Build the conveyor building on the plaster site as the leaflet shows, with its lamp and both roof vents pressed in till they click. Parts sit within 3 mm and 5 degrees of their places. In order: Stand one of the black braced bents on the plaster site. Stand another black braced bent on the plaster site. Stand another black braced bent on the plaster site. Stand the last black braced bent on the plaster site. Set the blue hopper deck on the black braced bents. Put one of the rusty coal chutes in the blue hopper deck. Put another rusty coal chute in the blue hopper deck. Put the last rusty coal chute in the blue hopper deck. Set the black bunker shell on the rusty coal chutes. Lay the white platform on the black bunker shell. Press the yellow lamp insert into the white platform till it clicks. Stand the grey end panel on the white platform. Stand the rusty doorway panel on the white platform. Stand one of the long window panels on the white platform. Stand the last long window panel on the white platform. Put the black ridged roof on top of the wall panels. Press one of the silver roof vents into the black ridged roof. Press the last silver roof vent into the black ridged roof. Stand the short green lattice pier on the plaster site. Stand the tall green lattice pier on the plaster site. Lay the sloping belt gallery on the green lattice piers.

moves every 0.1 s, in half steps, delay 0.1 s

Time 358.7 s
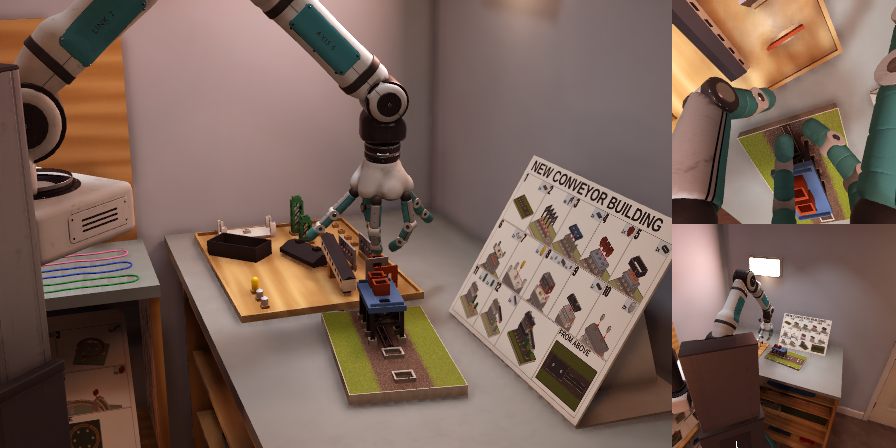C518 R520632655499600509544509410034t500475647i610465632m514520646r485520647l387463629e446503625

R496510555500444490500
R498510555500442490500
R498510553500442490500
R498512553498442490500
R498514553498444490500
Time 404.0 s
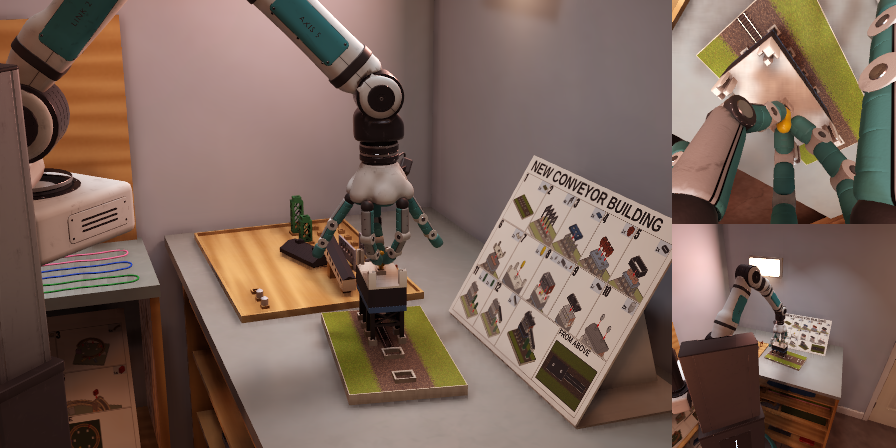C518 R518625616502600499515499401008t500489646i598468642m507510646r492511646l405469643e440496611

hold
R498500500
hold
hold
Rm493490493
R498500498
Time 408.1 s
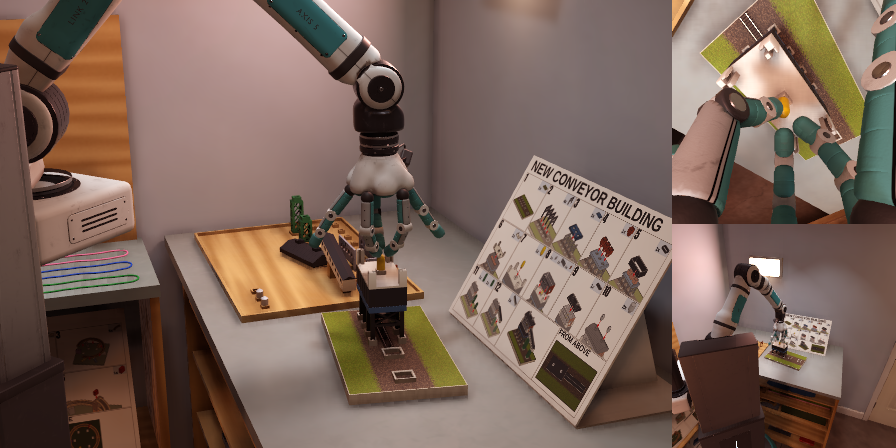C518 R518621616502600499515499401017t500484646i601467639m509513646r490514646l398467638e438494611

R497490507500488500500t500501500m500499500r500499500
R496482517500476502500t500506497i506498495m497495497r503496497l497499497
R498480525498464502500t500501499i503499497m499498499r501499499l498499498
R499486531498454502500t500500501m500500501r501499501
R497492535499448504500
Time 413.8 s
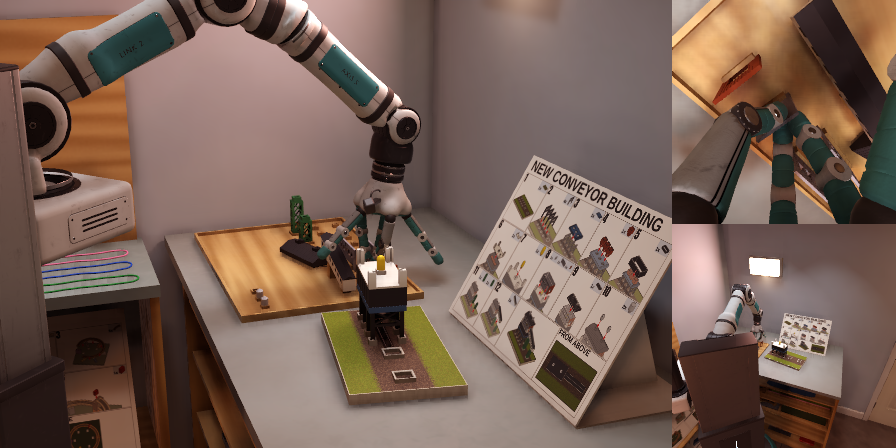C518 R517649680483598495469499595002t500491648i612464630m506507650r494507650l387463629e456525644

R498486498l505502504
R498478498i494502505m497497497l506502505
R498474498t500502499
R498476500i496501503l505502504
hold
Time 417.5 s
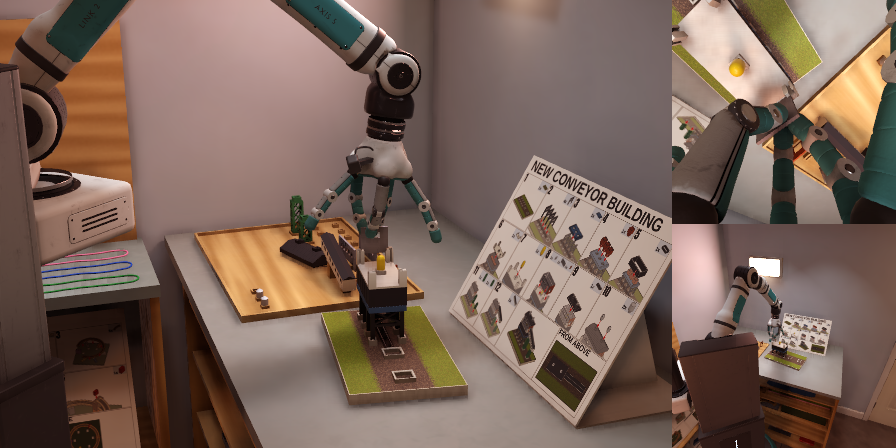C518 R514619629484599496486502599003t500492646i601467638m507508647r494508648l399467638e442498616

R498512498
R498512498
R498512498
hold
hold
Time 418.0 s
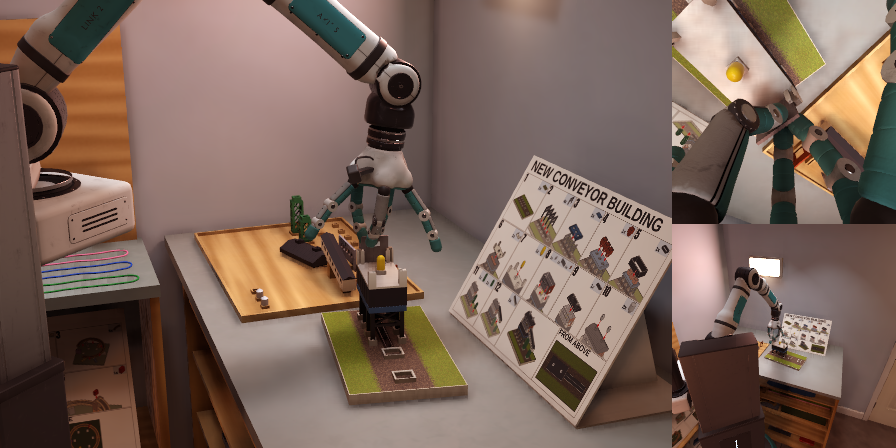C518 R514622629484599496486502599003t500492646i601467638m507508647r494508648l399467638e444499617

hold
R498498500t500502499m498498498r502498498
Rt500501500m499499500r500499500
Rt500499500m500501500r500501500
Rm500501500r500501500
Rt500499500m501501500r500501500
R498494498t500498500r499501500
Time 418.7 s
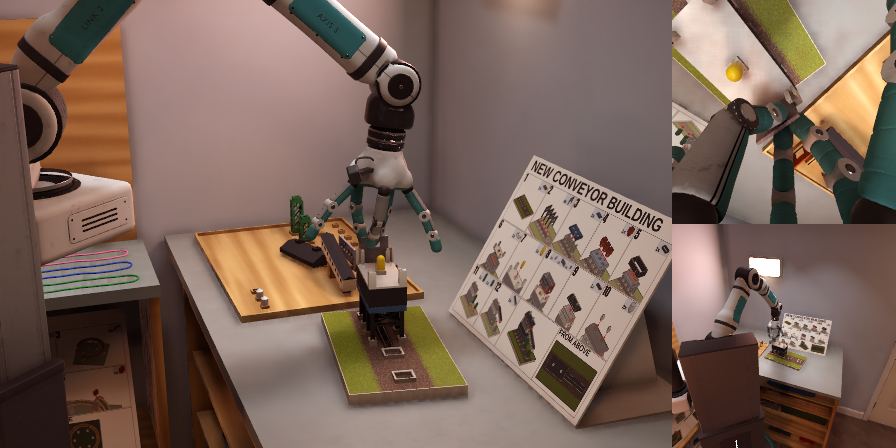C518 R514622629484599496486502599005t500491647i601467638m507509648r493509648l399467638e444499617

R498478498t500496500m502503500r498503500
R499464504t500495500i505499497m502503499r498504499l495499497
R502460524502498498500i507498495m501503499r498503499l492498495
R506472550503494495500i508498494r499502499l492497494
R512504579503490491500i507498494l494498495
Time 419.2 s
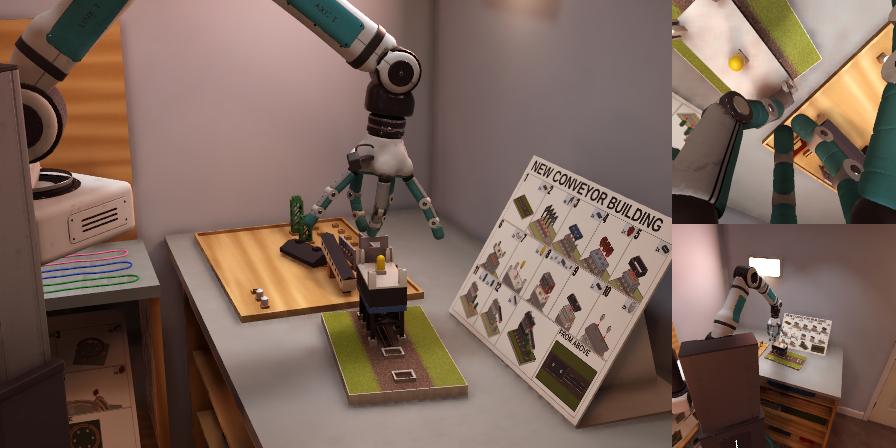C518 R515616631485599496486501599013t500486647i605466636m509511647r491512647l395466635e441497617

R517540601504488489500l496499496
R519566608504486487500i504499497
R518578606504488487500
R516580595504488487500l498499498
R512576577504490489500
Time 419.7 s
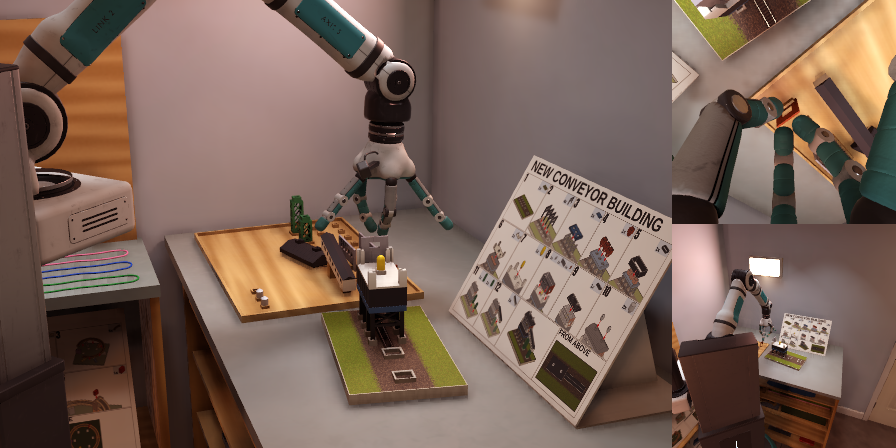C518 R520630659495600498475501597015t500485647i613463629m509512647r491513646l391465633e448507631

R508568549505494493500
R504558526503498495500l496499496
R502532510
R498510502
Rl498499498
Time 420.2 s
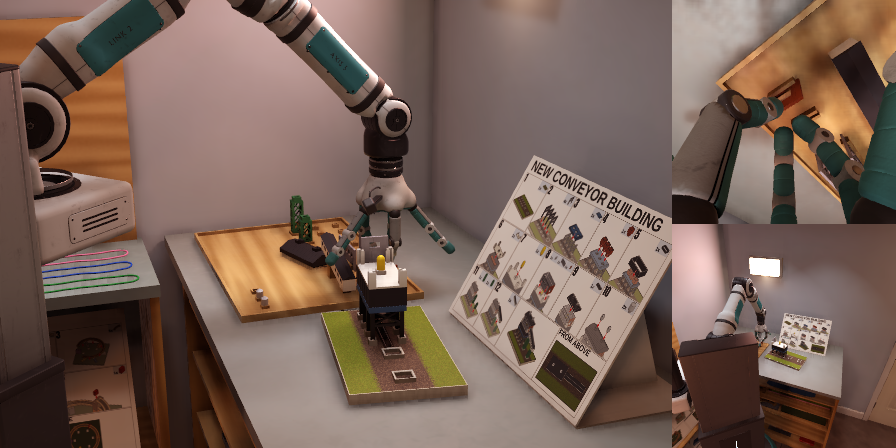C518 R522644669500600500471500596015t500485647i613464629m509512647r491513646l391465633e452515636

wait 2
Rl496499496
hold
R500498498
Rl498499498
hold
R498498498
Rl496499496
R498504498500498500500
R498514498
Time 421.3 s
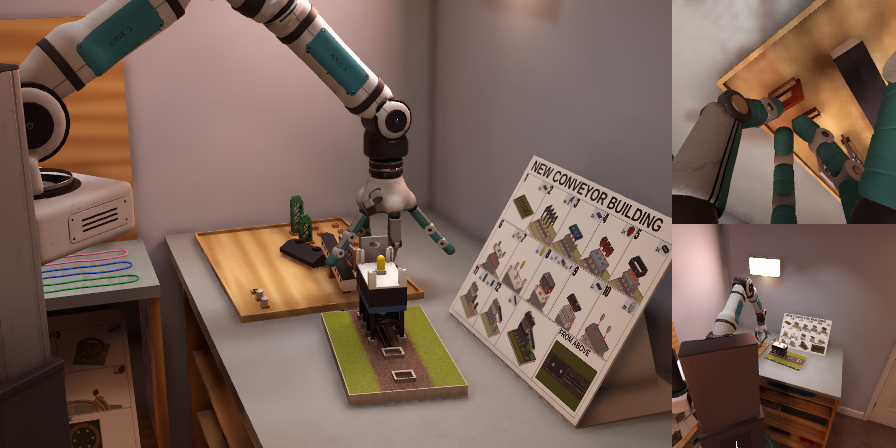C518 R523644669500600500471500596015t500485647i613464629m509512647r491513646l391465633e452515636

R498522498l498499498
R498520498
R498512498
R498504498l496499496
hold
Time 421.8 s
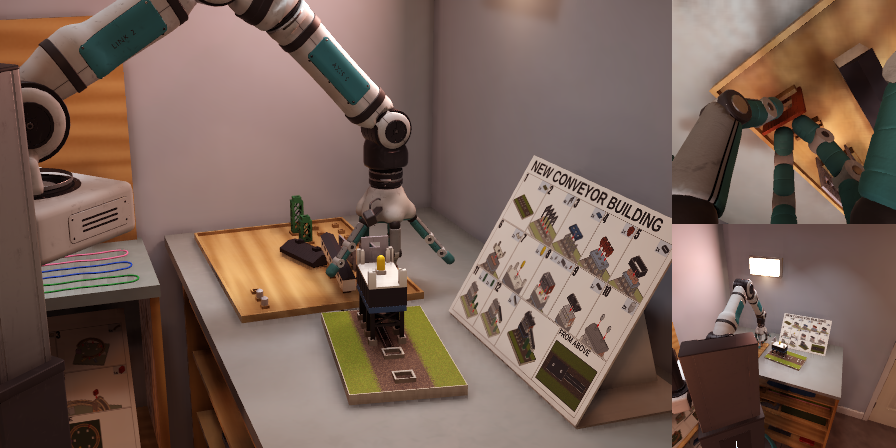C518 R522649669500600500470500595015t500485647i613464629m509512647r491513646l391465633e454517637

hold
Rt500503500m497497500r502498500
Rt500505500m497496500r503496500
Rt500505500m496495500
Rt500505500m496495499r503496500
Rt500505500m496494501r503496500
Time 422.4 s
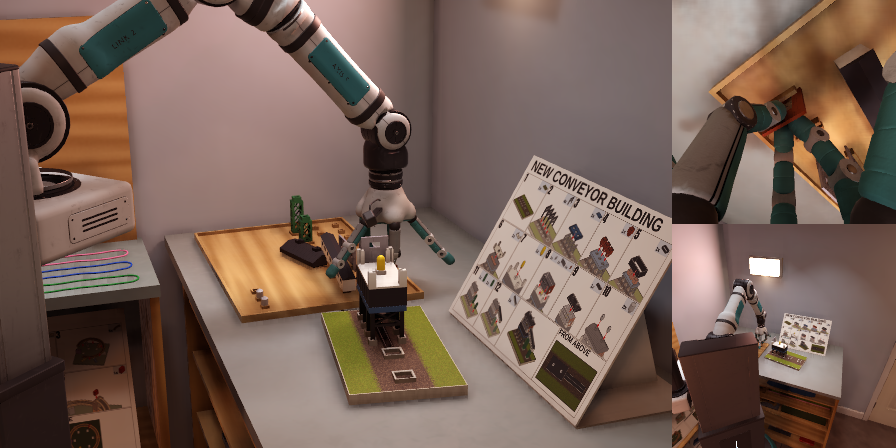C518 R522649669500600500470500595006t500490647i613464629m507509647r493510647l391465632e454517637

Rt500505500m495494502r504496500
Rt500500499m498499499r505494502
Rt500504498m495495496r504496499l497499497
Rt500505497i497501502m495494495r504496495l499499499
Ri496501504l501500500
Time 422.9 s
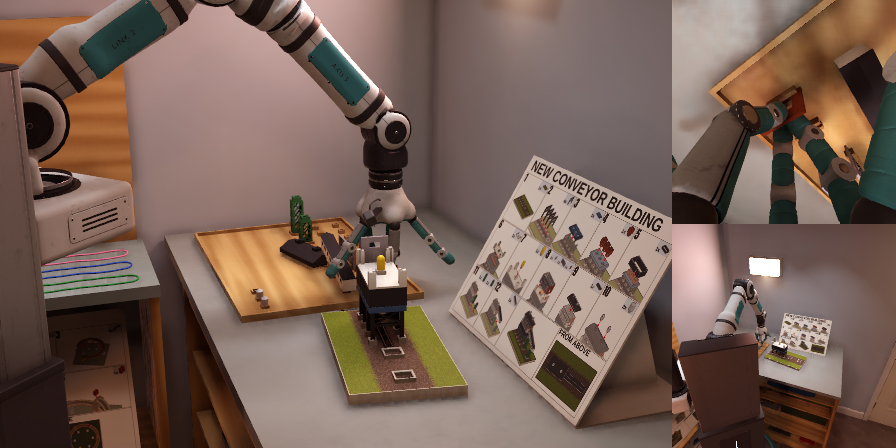C518 R522649669500600500470500595003t500491647i613464629m506507649r493507651l391465633e454517637

R498494500i496501504l501500501
R498486500i494502505l501500501
R498478498i496501503
R498474498i498500501l501500500
R498478498
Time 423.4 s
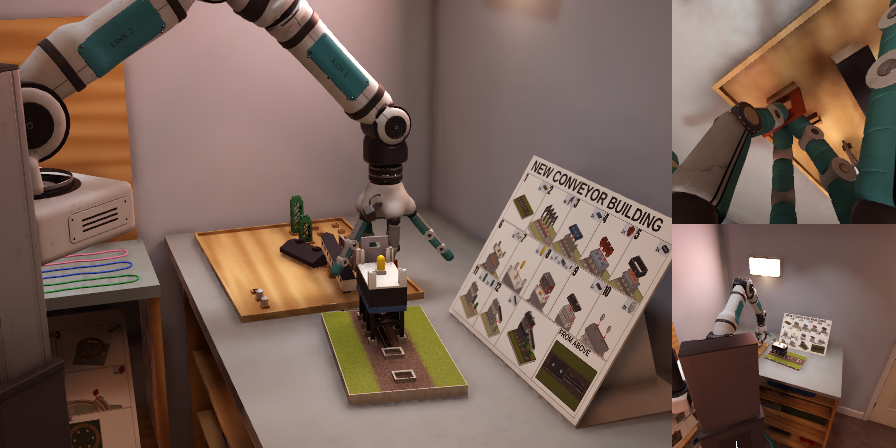C518 R522646669500600500470500595002t500492647i603467638m506507649r493508648l393465634e453516637

hold
R500496498l504501503
hold
hold
R498474498
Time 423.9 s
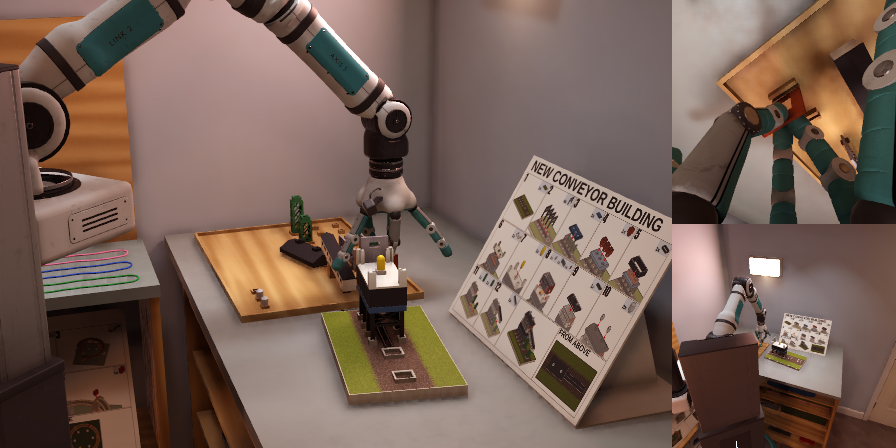C518 R523644669500600500470500595002t500492647i602466638m506507649r493508648l397466637e452515636

R497448494
R498426484
R496414472500502500500
R497404454500504502500
R496404432500506502500
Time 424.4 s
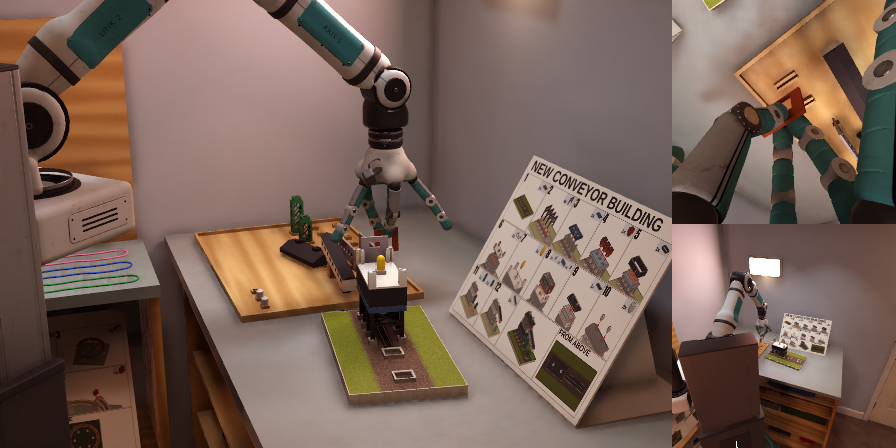C518 R522625663500600500471500596002t500492647i602467638m506507649r493508648l398467638e445504630

R497414411500508502500
R495428398498508502500
R495446387498508502500
R496460381498510502500
R495474377498510502500
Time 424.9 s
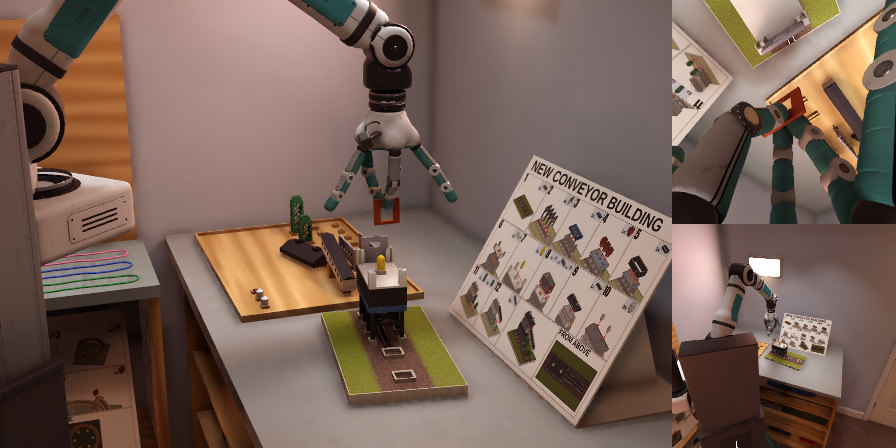C518 R521609639498600500478499598002t500492647i602466638m506507649r493508648l398467638e437495620

R493486378498510502500
R493498386498510502500
R495506400498508502500
R496516420498506500500
R495522440498504500500
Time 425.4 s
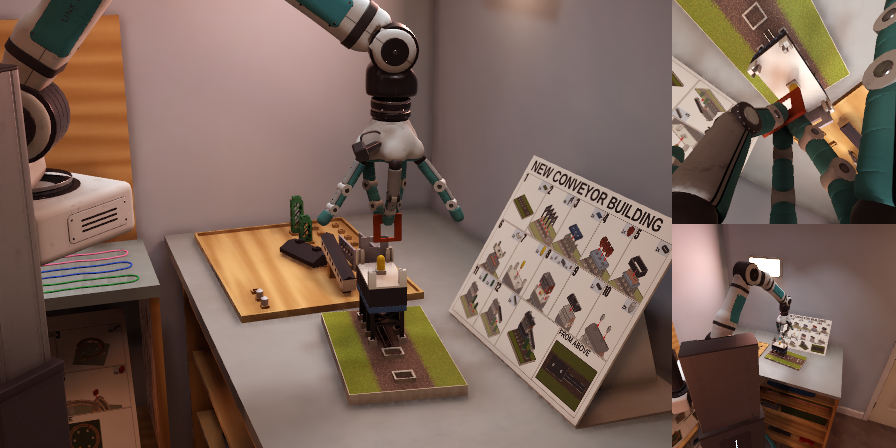C518 R520607609497600500486499599002t500492647i602466638m506507649r493508648l398467638e435492608

R497526466
R498526484500502500500
R497518496
hold
hold
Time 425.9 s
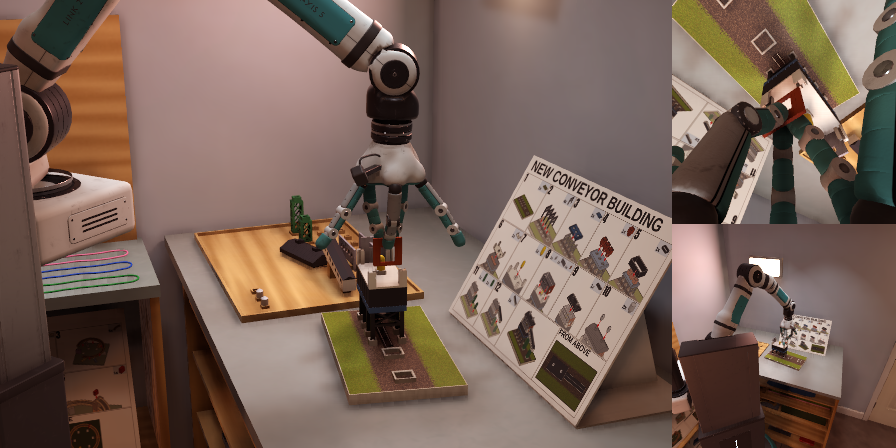C518 R520614603496600500488499599002t500492647i602466638m506507649r493508648l398467638e438494605

hold
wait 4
R496504501498500500500
R496508501498498500500
R496510501
R498508500
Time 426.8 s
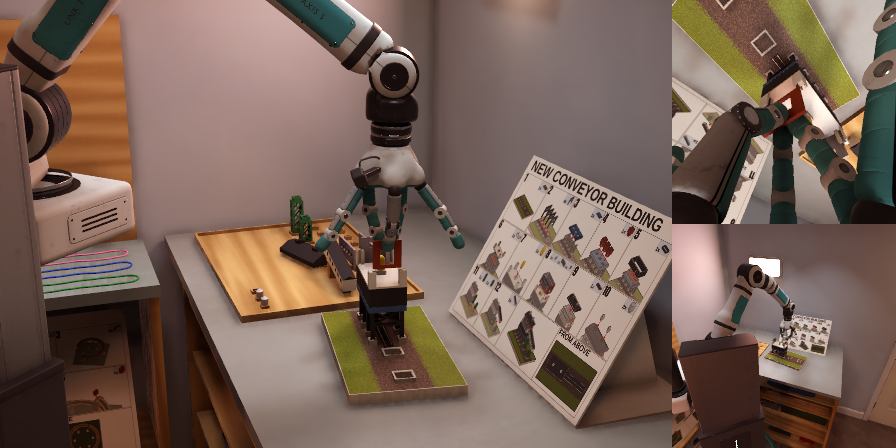C518 R520615603496600499487500599002t500492647i602466638m506507649r493508648l398467638e438494605

R498510500
R498510500
R498512498
R498512498
R498512500
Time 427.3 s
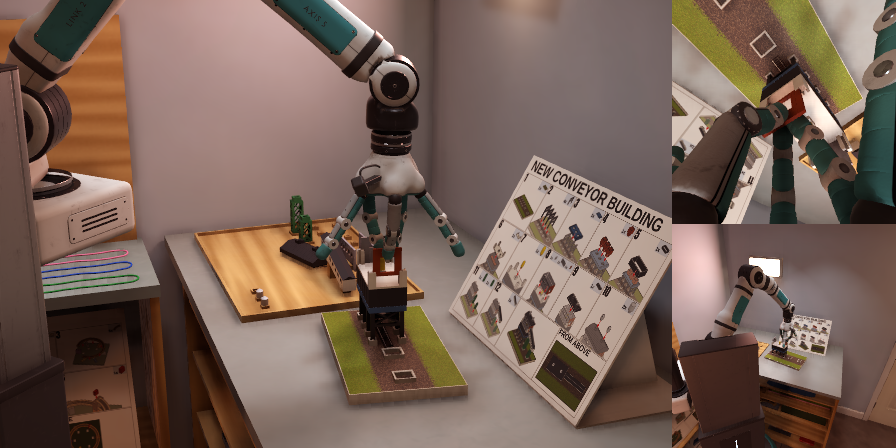C518 R520618603496600499487500599002t500492647i602466638m506507649r493508648l398467638e440495605

R498512500
R496512501
R496512499
hold
hold
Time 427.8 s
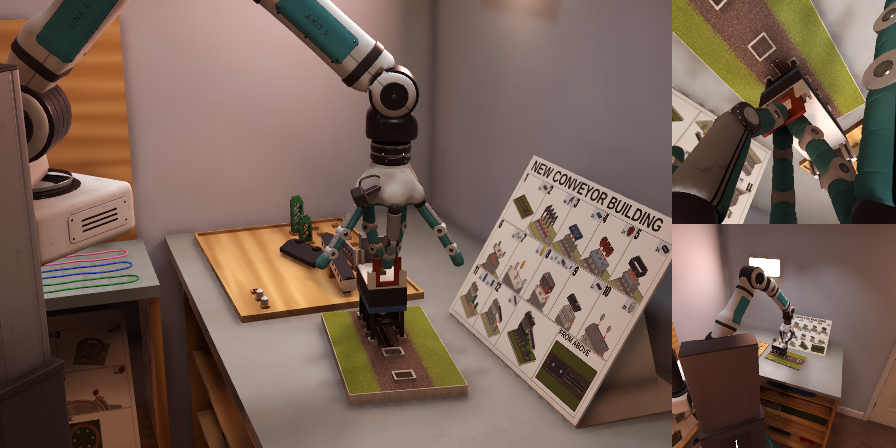C518 R520622603496600499487500599002t500492647i602466638m506507649r493508648l398467638e441497605

R498498500
hold
Rt500503498i504499497m496496497r503498498
Rt500501499i501500499m499499499r501499499
Rt500499500i501500500m500500499r500501500
Rm501501499
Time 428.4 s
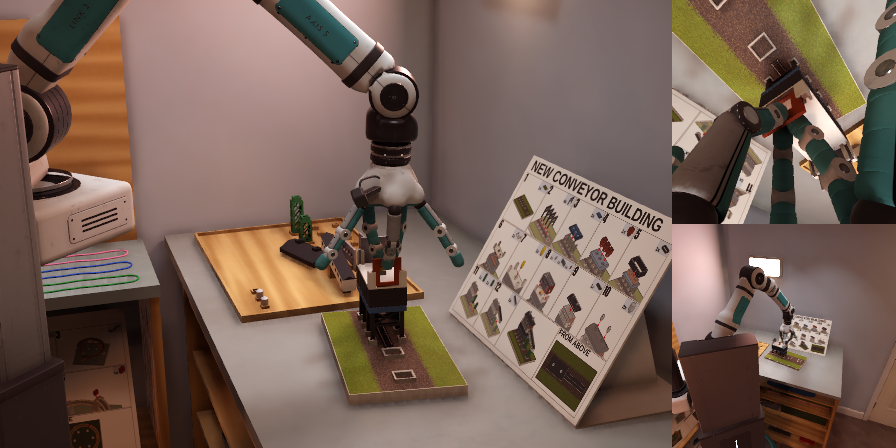C518 R520622603496600499487500599003t500492647i602466638m506507649r493508648l398467638e441497605

Rt500499500r499501500
Rt500499500i501500500m501501500
R498494498t500497500m502503500r498502500
R498478500t500494499i503499498m503505499r497505499l496499497
R497464505500502500500i506498495r499503499l493498494
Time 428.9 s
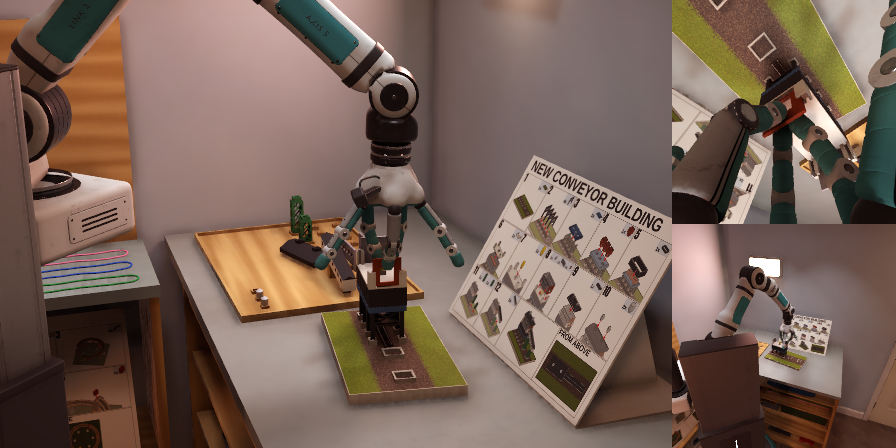C518 R520622603496600499487500599007t500490647i603467638m507509649r492509648l398467638e441497605

R494460529500512500500i505498496m501502499l491498493
R495464559500522500500t500499500i504499496l493498494
R494478592498534498500i504499496r501500500l495499496
R493494616498544498500
R492506631500550498500i504499497m499500499l498499498
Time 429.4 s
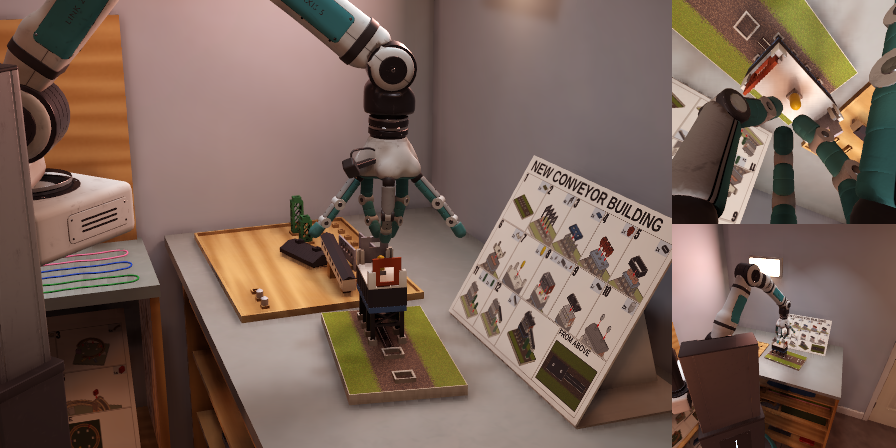C518 R519613618497600499507501600015t500485646i606466636m509512647r491512647l389464630e437494612

R492514635500552498500
R492520635500554498500
R494524634500554498500i504499497
R494528632502552498500i504499496
R492530631502552498500i504498496
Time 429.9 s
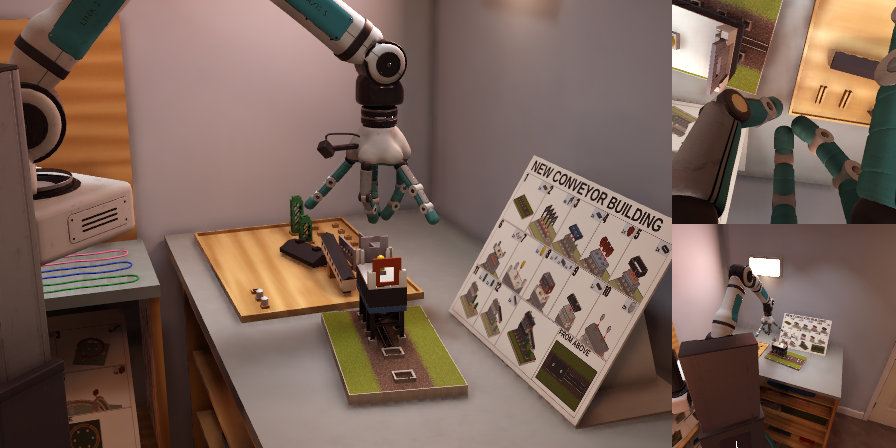C518 R518618650498600498549503587014t500485647i609465633m508512646r491512647l387463629e440497624

R491534629502552498500
R493538628502552498500
R493544628502550498500
R493548625502548498500
R495554610502544498500
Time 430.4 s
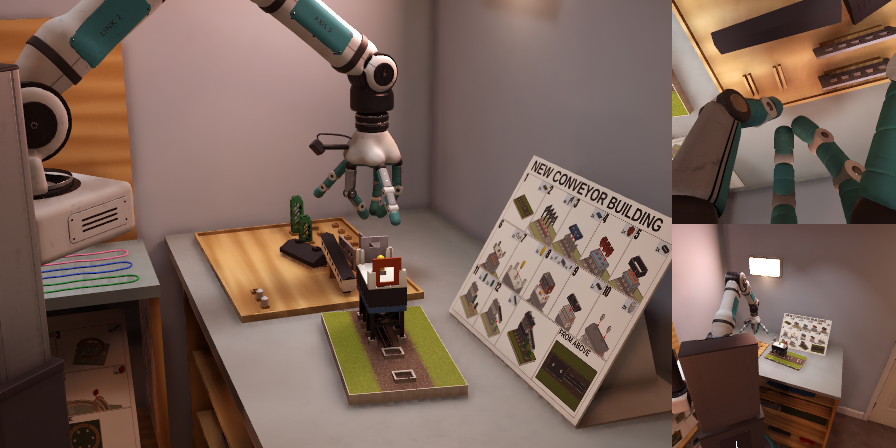C518 R516628685499600499583502556014t500485647i613463629m509512646r491512647l387463629e444509642

R495556590502536498500
R497556559504524497500
R499550531504514497500
R499530508502506500500
R500510500
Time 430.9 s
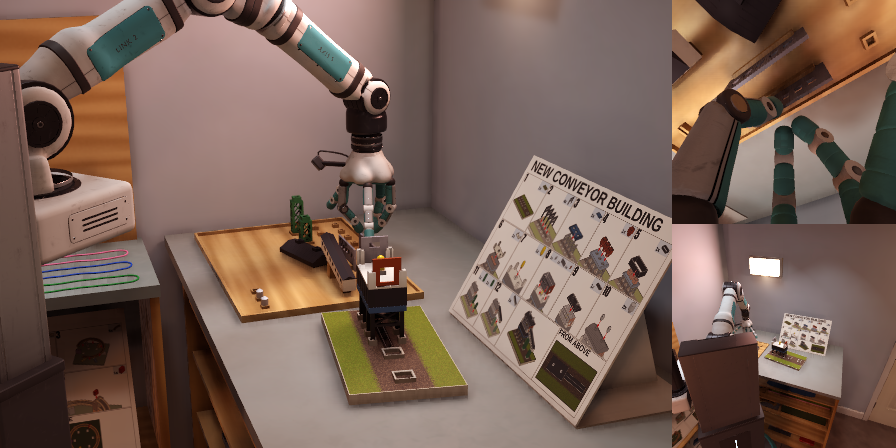C518 R515644707500600499596500530014t500485647i613463629m509512646r491512647l387463629e448524654

hold
hold
hold
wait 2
R501496496
hold
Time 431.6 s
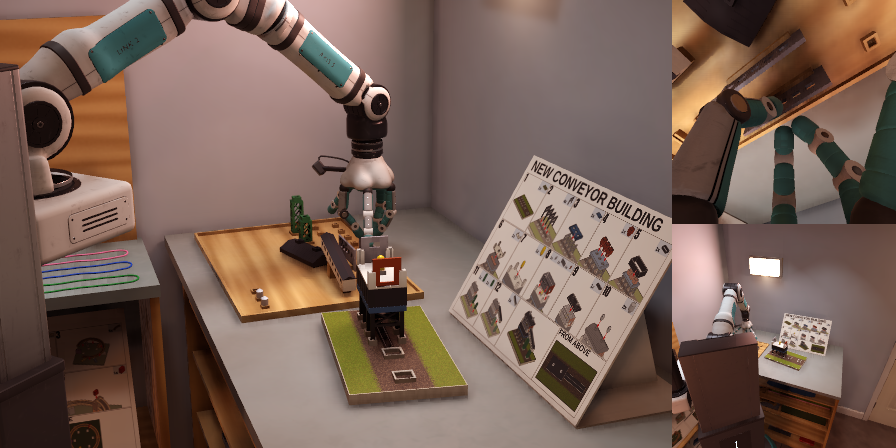C518 R516644706500600500596500530014t500485647i613463629m509512646r491512647l387463629e449525654

R500498498
hold
hold
R500510498
R498520498
R498522498
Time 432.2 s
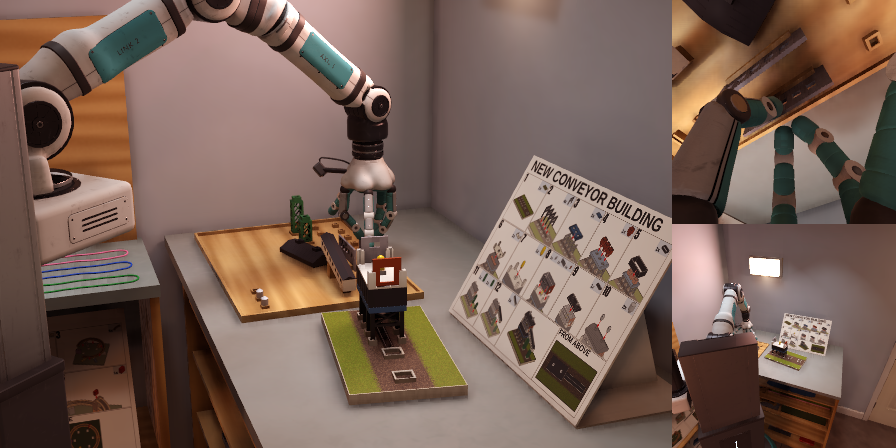C518 R516646706500600500596500530014t500485647i613463629m509512646r491512647l387463629e449525654

R498516500502500498500
R500510498
hold
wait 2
Rt500503500m499497500r502497500
Rt500505500m498496500r503495500
